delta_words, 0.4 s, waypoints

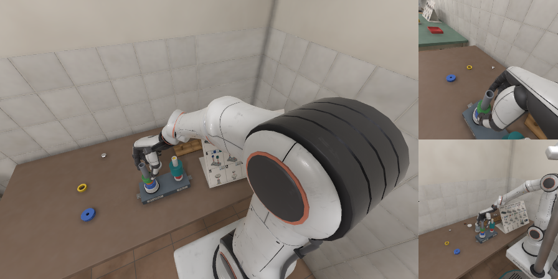R -256 578 388, -21 94 -28, -80 0 60, 35, tips 21 28 177, 22 106 178, 9 62 105, -14 56 90, -30 54 81. Base. Camera 737, 0 71 70, 100 0 0

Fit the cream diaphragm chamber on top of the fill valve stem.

R right 26 up 55 away 57 cw 1 close 8t501505500i500496500m500500500r500501503l500501502 B500500499
